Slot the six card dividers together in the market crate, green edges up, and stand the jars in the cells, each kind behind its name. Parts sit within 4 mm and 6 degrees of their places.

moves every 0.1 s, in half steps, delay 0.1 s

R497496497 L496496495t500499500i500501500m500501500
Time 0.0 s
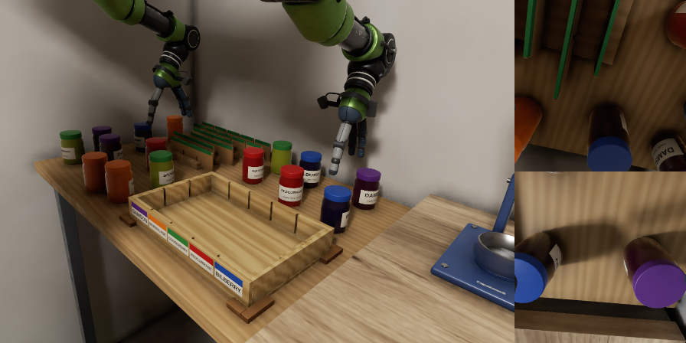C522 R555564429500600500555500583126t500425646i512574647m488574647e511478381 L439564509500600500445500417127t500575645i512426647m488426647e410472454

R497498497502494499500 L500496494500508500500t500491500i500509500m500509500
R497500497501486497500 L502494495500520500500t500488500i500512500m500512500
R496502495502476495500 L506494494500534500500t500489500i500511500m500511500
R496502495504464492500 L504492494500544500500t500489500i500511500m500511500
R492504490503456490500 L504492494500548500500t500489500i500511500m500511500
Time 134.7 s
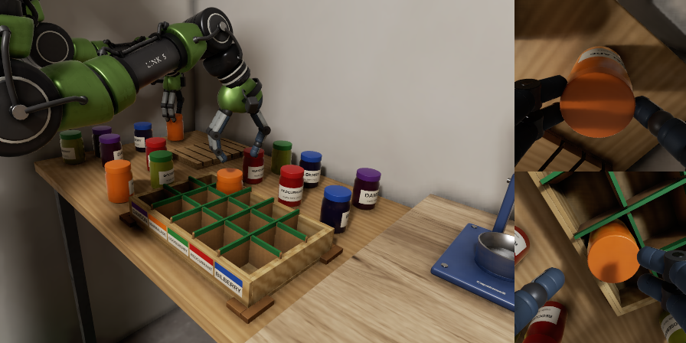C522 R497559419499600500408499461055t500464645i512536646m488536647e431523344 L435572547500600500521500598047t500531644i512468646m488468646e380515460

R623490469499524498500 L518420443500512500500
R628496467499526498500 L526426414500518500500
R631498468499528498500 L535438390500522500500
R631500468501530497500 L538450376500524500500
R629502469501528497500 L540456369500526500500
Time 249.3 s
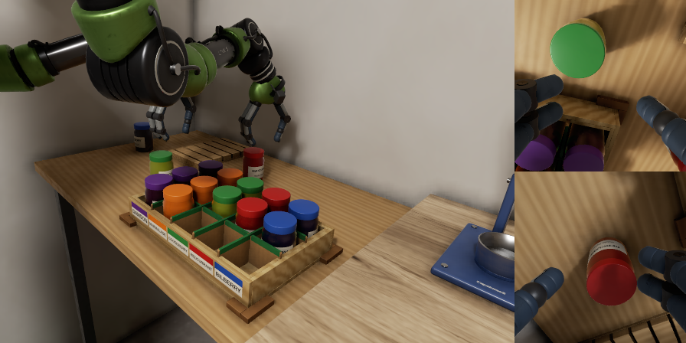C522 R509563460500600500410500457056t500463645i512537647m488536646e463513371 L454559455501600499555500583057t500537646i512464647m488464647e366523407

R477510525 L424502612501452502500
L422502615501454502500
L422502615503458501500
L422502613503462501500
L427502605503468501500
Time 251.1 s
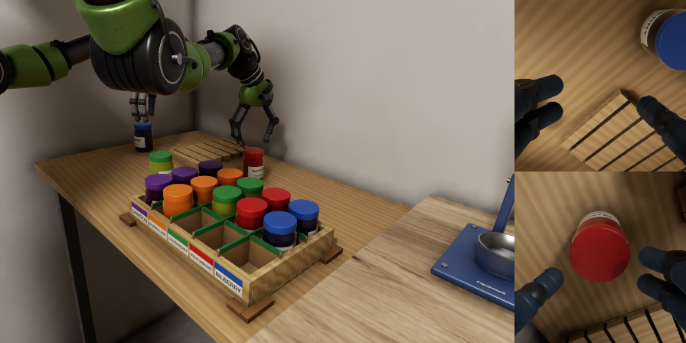C522 R504566466500600501410500457056t500463645i512537647m488536646e462511376 L426561498500600500508500600057t500537646i512464647m488464647e373523413

R501498496
hold
hold
R499510496t500497500i500502500m500503500
R501522496
R501534496
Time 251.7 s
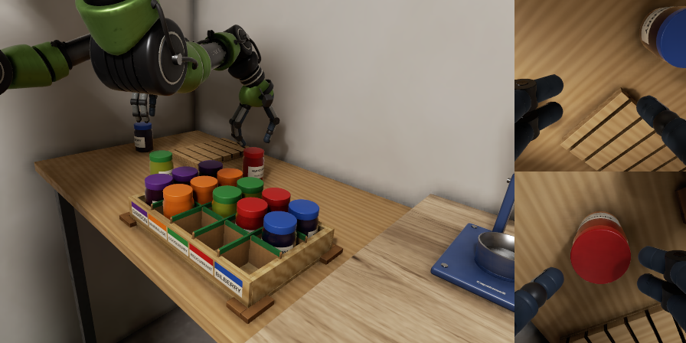C522 R504566466500600501410500457057t500462645i512537647m488536646e462511375 L426561498500600500508500600057t500537646i512464647m488464647e373523413

R501538496
R501536497
R501530497
R499518498
hold
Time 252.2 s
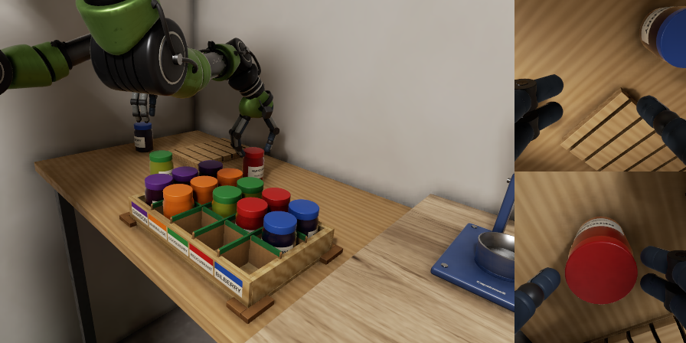C522 R504573466500600500410500457061t500460645i512538647m488539646e462511376 L426561498500600500508500600057t500537646i512464647m488464647e373523413

hold
hold
Rt500504500i500496500m500496500 L493500509501500497500
Rt500512500i500488500m500488500 L485504524500500494500
Rt500507499i500494499m500494500 L471512551500500487500
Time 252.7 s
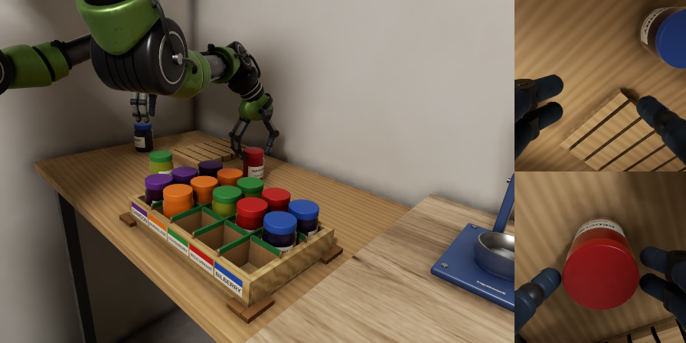C522 R504575466500600501410500457058t500462645i512537647m488537646e462511376 L426561498500600500508500600057t500537646i512464647m488464647e373523413

Rt500501500i500498500m500498500 L460518572499500479500
Rt500509498i500494499m500494499 L451522583500500477500
Rt500521495i500485497m500485497 L449522584500500477500
Rt500531489i500477494m500478494 L459516570500500483500
Rt500529490i500477494m500478494 L471510549500500489500
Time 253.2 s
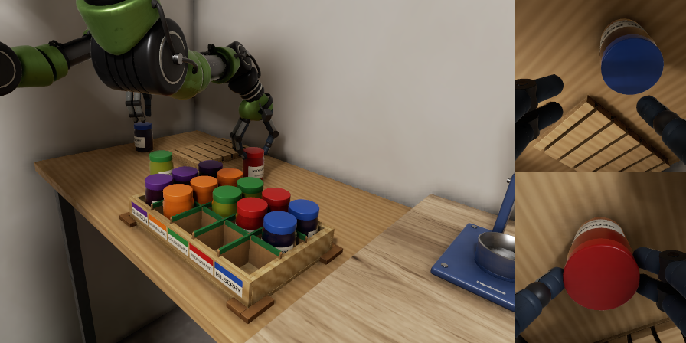C522 R504575466500600501410500457048t500467645i512532646m488532646e462511376 L418565513514599498508500600057t500537646i512464647m488464647e374523418

Rt500529490i500476493m500476494 L482504528
R501496496
R501484496
R501466496
R500436494500502500500
